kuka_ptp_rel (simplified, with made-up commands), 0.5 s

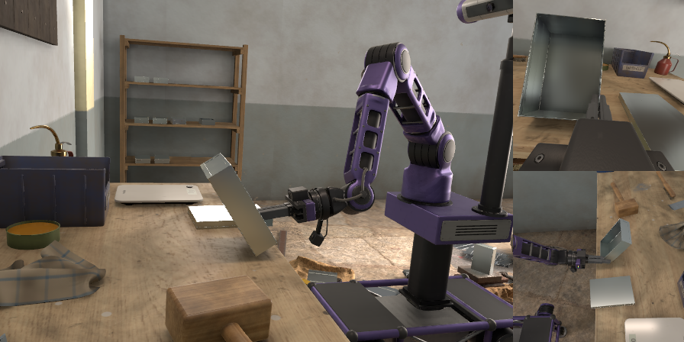R joints -28 47 12 107 -138 65 155, 635 287 47, 99 -1 -16, -1 -100 1, 2. Torso joints 58. Camera 838 1155 317, -24 -95 -19, -97 24 6

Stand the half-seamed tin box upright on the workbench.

PTP_REL {A1 1.74, A2 -3.46, A3 3.04, A4 -10.61, A5 24.96, A6 -22.78, A7 -25.60}
GRIP(0.0)
